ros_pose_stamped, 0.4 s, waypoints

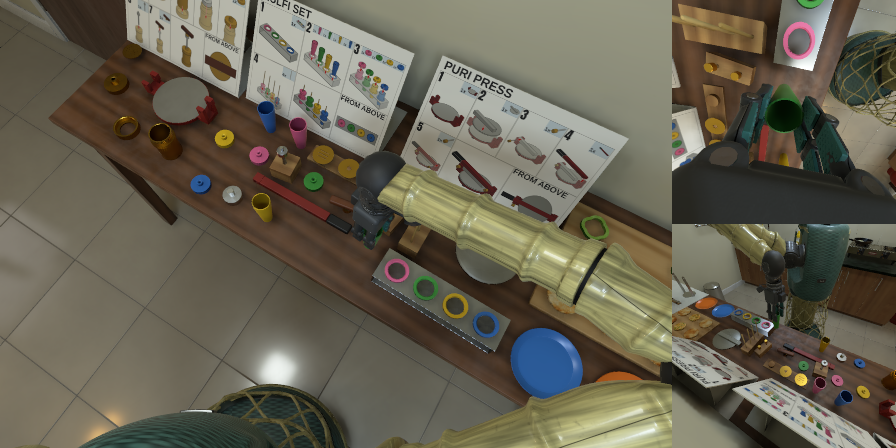R 548 -323 176, 1 2 -100, -77 63 0, 40. Base. Camera 207 -256 1043, 38 1 -93, -1 -100 -1
pose: {position: {x: 0.5483, y: -0.3231, z: 0.1760}, orientation: {x: -0.427, y: 0.904, z: 0.005, w: 0.007}}
gripper: {position: 0.0396}
base: {forward: 0.0000, left: 0.0000, turn_left: 0.000}

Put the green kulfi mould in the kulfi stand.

pose: {position: {x: 0.4518, y: -0.4540, z: 0.1700}, orientation: {x: -0.427, y: 0.904, z: 0.002, w: 0.001}}
gripper: {position: 0.0349}
base: {forward: 0.0001, left: 0.0000, turn_left: 0.001}
